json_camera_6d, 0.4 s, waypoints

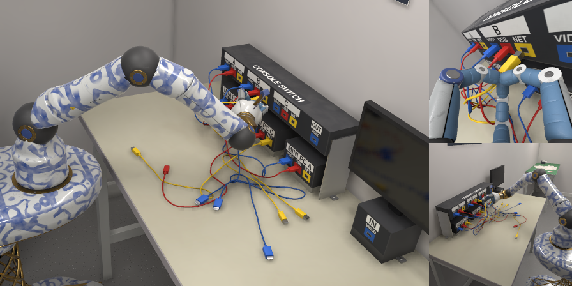R 106 -127 1591, 14 -44 89, 41 84 35, 0, tips 0 -8 133, 7 4 130, -6 7 134. Base. Camera 909, 7 -84 -53
{"arm": {"position": [0.106, -0.127, 1.591], "rotation": [0.900, -0.319, -0.297, 0.413, 0.840, 0.351], "gripper": 0.000, "thumb": [0.000, -0.008, 0.133], "index": [0.007, 0.004, 0.130], "middle": [-0.006, 0.007, 0.134]}, "base": [0.000, 0.000, 0.000]}

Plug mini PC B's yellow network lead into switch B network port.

{"arm": {"position": [0.113, -0.128, 1.599], "rotation": [0.899, -0.323, -0.295, 0.415, 0.843, 0.343], "gripper": 0.000, "thumb": [0.000, 0.000, 0.128], "index": [0.001, 0.000, 0.126], "middle": [0.004, -0.003, 0.125]}, "base": [-0.001, 0.001, -0.001]}
